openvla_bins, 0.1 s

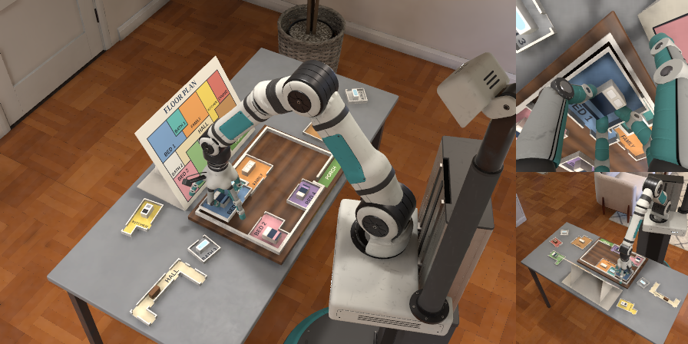R -109 77 1852, 3 66 75, 51 -66 56, 34, tips 0 -24 146, 90 -29 145, 15 21 146, -15 21 146, -91 -29 145. Base. Camera 1505, 0 -67 -75

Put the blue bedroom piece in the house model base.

128 128 128 128 128 128 31 128 128 128 128 128 128 128 128 128 128 128 128 128 128 128 128 128 128
